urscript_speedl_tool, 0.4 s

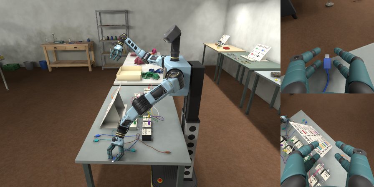R -258 385 1611, -42 83 -38, -68 0 73, 40, tips 19 -28 131, 19 28 131, -19 28 131, -19 -28 131. L -194 860 837, -27 70 -66, -92 0 38, 32, tips 19 24 131, 19 -24 131, -19 -24 131, -19 24 131. Base. Camera 888, -1 43 90, 100 2 0

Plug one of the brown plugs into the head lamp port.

speedl(in_tool([-0.001, 0.001, 0.000, 0.00, 0.00, 0.00]), a=5) # right
rq_move(163) # right
set_thumb([0.000, 0.000, 0.000]) # right
set_index([0.000, 0.000, 0.000]) # right
set_middle([0.000, 0.000, 0.000]) # right
set_ring([0.000, 0.000, 0.000]) # right
speedl(in_tool([0.000, 0.000, 0.000, 0.01, 0.01, 0.00]), a=5) # left
rq_move(209) # left
set_thumb([0.000, -0.018, 0.000]) # left
set_index([0.000, 0.016, 0.000]) # left
set_middle([0.000, 0.014, 0.000]) # left
set_ring([0.000, -0.016, 0.001]) # left
set_base([0.000, 0.000, 0.000])
